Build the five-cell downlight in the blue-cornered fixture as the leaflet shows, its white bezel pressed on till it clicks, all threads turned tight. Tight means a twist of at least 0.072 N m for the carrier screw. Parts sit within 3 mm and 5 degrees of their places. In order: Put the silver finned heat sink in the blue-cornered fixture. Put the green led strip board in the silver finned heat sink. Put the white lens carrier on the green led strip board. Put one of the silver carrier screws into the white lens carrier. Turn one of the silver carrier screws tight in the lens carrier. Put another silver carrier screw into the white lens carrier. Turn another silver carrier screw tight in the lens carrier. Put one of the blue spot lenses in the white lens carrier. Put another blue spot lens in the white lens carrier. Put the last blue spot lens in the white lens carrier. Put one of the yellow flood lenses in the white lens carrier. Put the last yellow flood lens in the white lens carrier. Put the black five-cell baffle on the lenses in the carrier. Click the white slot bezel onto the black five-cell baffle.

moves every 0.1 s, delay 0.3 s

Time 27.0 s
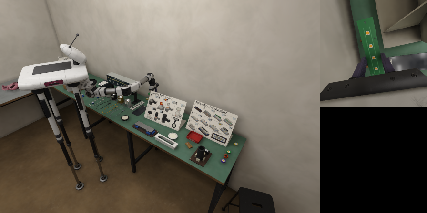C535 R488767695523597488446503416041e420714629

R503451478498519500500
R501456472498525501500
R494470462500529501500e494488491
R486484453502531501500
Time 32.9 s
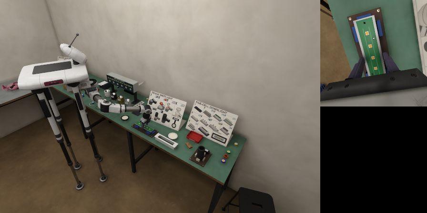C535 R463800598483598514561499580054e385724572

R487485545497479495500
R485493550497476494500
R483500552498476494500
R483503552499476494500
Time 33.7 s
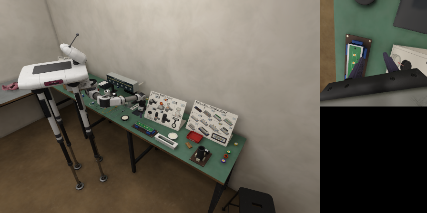C535 R452790632495600501511500599054e387714575

R483502554502476494500
R482503554502477494500
R482504554503477494500
R481504554504476495500
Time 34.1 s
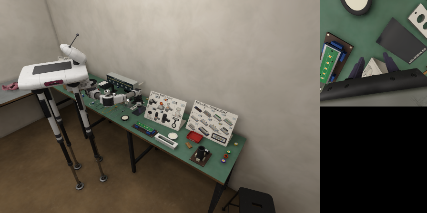C535 R445791655504600501474500597054e394714581

R481503554504476495500
R483503550504478495500
R486504543504482496500
R490504533503488498500
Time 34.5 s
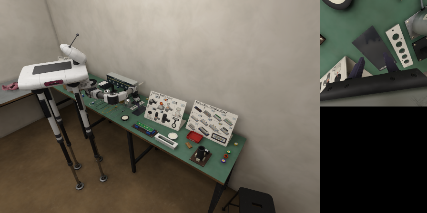C535 R437793678511599508442500582054e403716591

R494503522502493499500
R498502512501496499500
hold
hold
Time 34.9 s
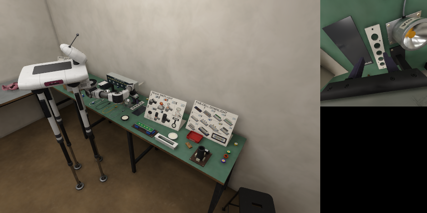C535 R431794695513598515425500566054e409719599

hold
R500500500
hold
hold
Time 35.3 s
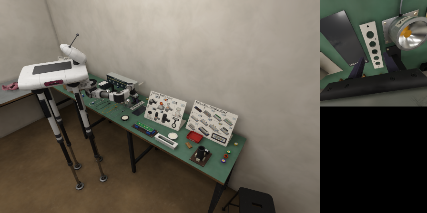C535 R431795697514598516423500564054e410719600

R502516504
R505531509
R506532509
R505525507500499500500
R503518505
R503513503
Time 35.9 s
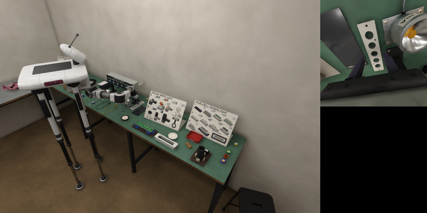C535 R432803699513598516423500564054e412725603

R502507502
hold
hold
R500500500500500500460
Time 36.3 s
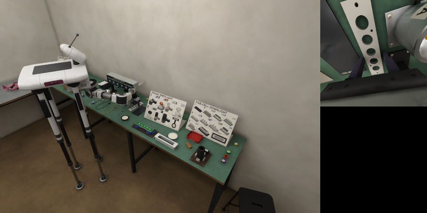C535 R434810701513598516423500564054e414728606

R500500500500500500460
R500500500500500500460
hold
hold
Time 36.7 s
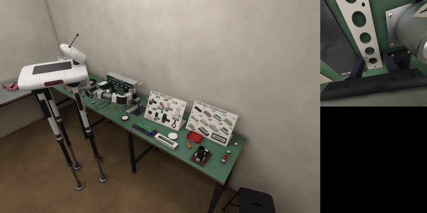C535 R434810701513598516423500564054e414728606

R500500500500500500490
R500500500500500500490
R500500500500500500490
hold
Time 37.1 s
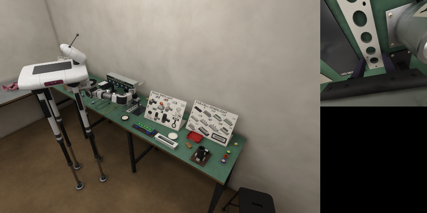C535 R434810701513598516423500564046e414728606

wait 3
R500494500
R499487498
R496480490500497500500
R493475479500493501500e486488476
R491473466499488501500
R489474457499485501500
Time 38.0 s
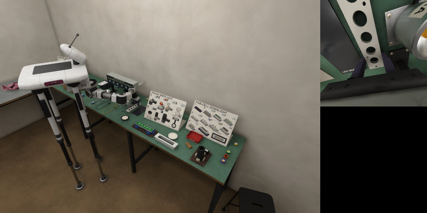C535 R433806700513598516422500562046e412725603

R492478452500483501500
R498483449500481500500
R504489447500479500500
R507493447500478500500
